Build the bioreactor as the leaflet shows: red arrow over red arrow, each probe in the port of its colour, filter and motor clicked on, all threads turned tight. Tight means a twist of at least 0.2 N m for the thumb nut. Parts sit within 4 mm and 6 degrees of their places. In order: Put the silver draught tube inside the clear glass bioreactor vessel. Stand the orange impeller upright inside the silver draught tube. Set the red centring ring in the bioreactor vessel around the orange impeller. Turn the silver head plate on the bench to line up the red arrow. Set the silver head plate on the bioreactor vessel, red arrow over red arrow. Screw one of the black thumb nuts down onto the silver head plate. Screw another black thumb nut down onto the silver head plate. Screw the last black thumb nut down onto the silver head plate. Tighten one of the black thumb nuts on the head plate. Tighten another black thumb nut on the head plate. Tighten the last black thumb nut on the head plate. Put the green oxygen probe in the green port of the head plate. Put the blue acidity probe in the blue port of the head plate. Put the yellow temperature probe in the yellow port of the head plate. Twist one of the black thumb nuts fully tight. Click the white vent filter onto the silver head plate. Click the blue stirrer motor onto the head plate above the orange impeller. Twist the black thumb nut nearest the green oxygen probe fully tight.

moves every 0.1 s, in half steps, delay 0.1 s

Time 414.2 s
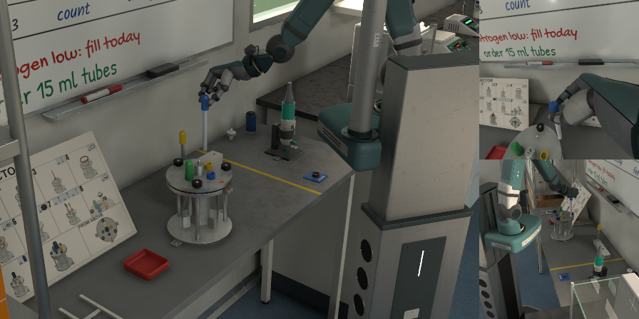C527 R481650638450571450429500570007t515531624i516561625m506544564e585548644

R519480390500474500500
R518494395500476500500
R513514420500482500500
R508530447498488500500
R505526473t503513496m500501499
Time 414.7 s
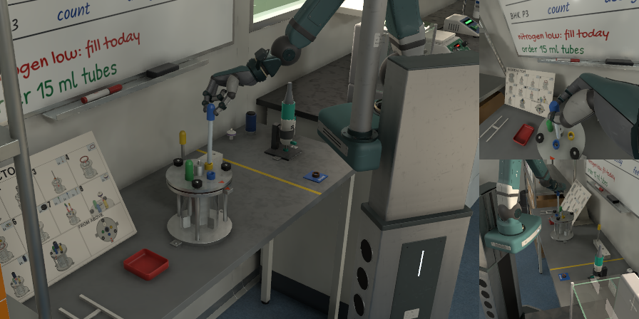C527 R485648615460571442417499556007t515531624i516561625m506544564e590547640

hold
hold
hold
R498518500502498500500
R498540502502498502500
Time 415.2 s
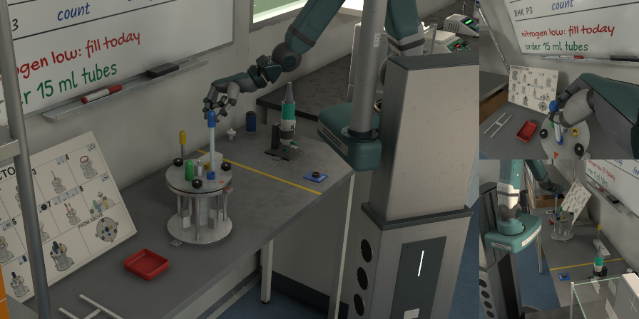C527 R486651612461570441416500555007t517531624i516561625m506545563e587548639

R498562502
R498572502
R500580500
R502582500
R502580502t500513496
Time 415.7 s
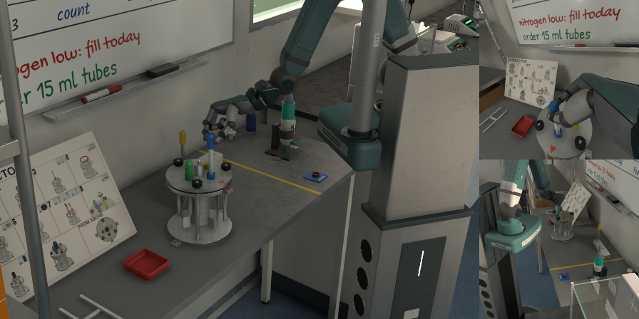C527 R485668612461571441416498554007t517531624i516561625m506545563e572554637

R500576502
R500562502
R500546500
R500522500
R502508502
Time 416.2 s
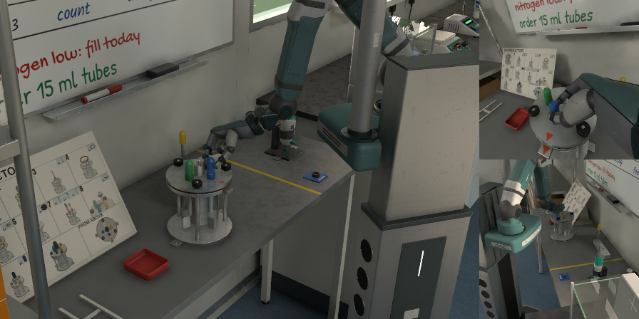C527 R485684612461571441416499554007t516531624i516561625m506545563e556564634

hold
hold
Rt501511497i502489497
Rt500505499i500495499
Rt500499500i500501500
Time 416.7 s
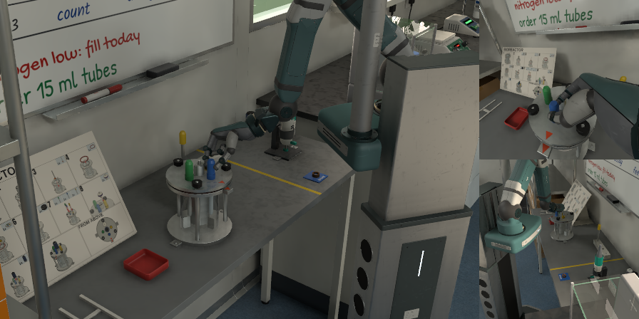C527 R485684613461571441416498554007t516531624i516561625m506545563e554565634

Rt500497500i500502500
R500500500t500495500i500504500
Ri500504500
Rt500498500i500504500m500500501
Rt500499500i500503500m500499505
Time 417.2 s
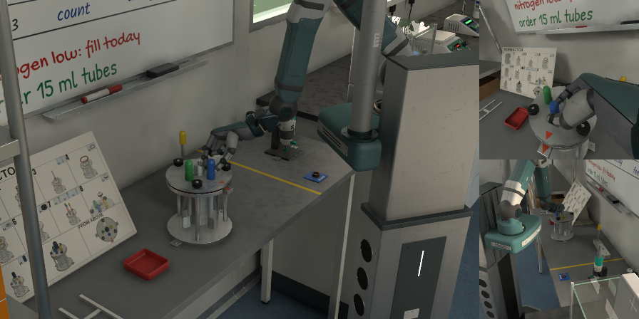C527 R485684612461571441416498554015t516526624i516566626m506545563e555565634

Rm500498507
Rm500498508
Rm500500506
Rm500500505
Rm500500502
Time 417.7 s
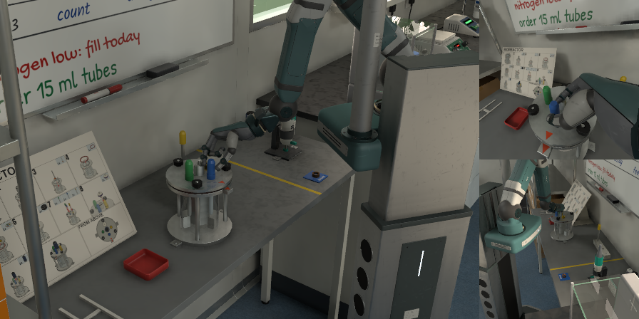C527 R485684612461571441416498554015t515526624i516568626m506543572e555565634

R500498500t500497501i500502500m500500502
R500484500i500503500
R500462502t500497500
R494450522500506500500
R484454552500512500500
R475474580500518500500
